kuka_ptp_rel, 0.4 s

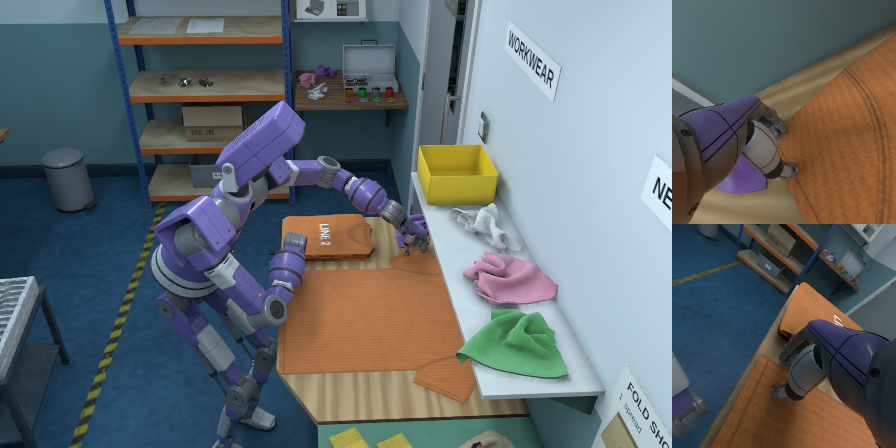R joints 62 -3 -89 107 46 -71 -14, 151 218 795, 1 0 -100, -42 91 -1, 39, tips 14 19 124, 21 73 125, 4 73 125, -12 74 122. L joints 67 66 -58 81 36 -56 74, 531 506 795, 1 1 -100, -70 -71 -1, 50, tips 15 -14 124, 21 -79 125, 4 -79 125, -12 -80 122. Torso joints 420. Base. Camera 932 -1293 2141, -31 77 -56, 92 38 1

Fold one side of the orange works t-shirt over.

R: PTP_REL {A1 0.30, A2 -0.10, A3 0.30, A4 1.19, A5 0.02, A6 -1.00, A7 0.83}
R: GRIP(35.6)
R: SET_thumb({thumb_x 0.9, thumb_y 1.9, thumb_z 1.0})
R: SET_index({index_x 0.0, index_y -0.1, index_z 1.0})
L: PTP_REL {A1 0.16, A2 0.72, A3 0.28, A4 1.25, A5 0.26, A6 -0.82, A7 0.06}
L: GRIP(50.9)
L: SET_middle({middle_x 0.1, middle_y -1.4, middle_z -0.5})
